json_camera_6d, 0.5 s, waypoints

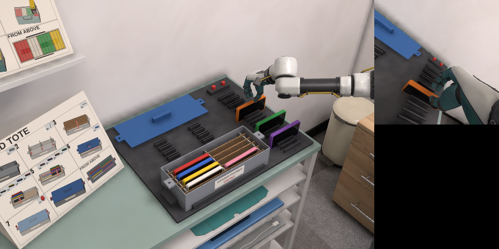R 246 -105 1618, -3 70 71, -57 -60 56, 17, tips 15 31 125, 24 63 125, 7 63 126, -9 41 66, -21 39 59. Base. Camera 1106, -1 -75 -67
{"arm": {"position": [0.246, -0.105, 1.618], "rotation": [-0.820, 0.388, -0.420, -0.571, -0.597, 0.564], "gripper": 0.017, "thumb": [0.015, 0.031, 0.125], "index": [0.024, 0.063, 0.125], "middle": [0.007, 0.063, 0.126], "ring": [-0.009, 0.041, 0.066], "little": [-0.021, 0.039, 0.059]}, "base": [0.000, 0.000, 0.000]}

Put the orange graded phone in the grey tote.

{"arm": {"position": [0.244, -0.085, 1.635], "rotation": [-0.816, 0.389, -0.428, -0.578, -0.589, 0.565], "gripper": 0.017, "thumb": [0.015, 0.031, 0.125], "index": [0.024, 0.063, 0.125], "middle": [0.007, 0.062, 0.125], "ring": [-0.010, 0.041, 0.066], "little": [-0.021, 0.039, 0.059]}, "base": [0.000, 0.000, 0.000]}
